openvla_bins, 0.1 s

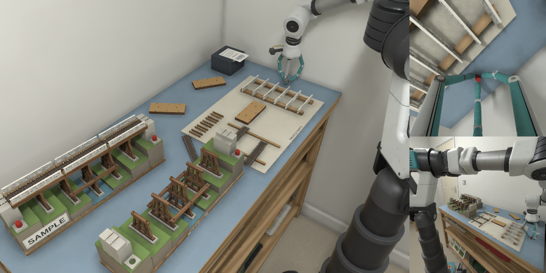R 358 -245 1497, 7 62 78, 36 -75 55, 21, tips 0 -15 200, 15 9 200, -15 9 200. Base. Camera 817, 0 -75 -66

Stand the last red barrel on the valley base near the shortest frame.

128 128 128 128 128 128 16 128 128 128 128 128 128 128 128 128 128 128 128
